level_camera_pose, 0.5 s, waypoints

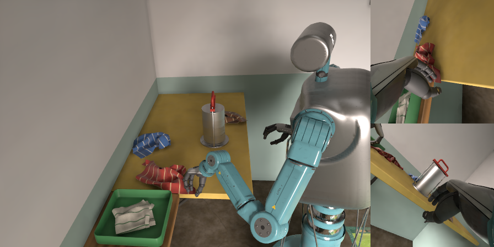R 350 840 1290, -63 75 22, -71 -67 24, 29, tips 15 25 124, 21 69 125, 4 69 125. L -33 845 956, -23 96 -17, 63 1 -77, 25, tips 15 -27 124, 22 -66 125, 4 -67 125. Base. Camera 865, -4 48 87, 100 8 0
R588710573437575522429433524029t500500500i500500500m500500500 L492711489477596483563501423025t500500500i500500500m500500500 B500500500

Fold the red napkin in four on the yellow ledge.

R588710573437574522430433524030 L491712488465591519550536422032t500503500i500496500m500496500
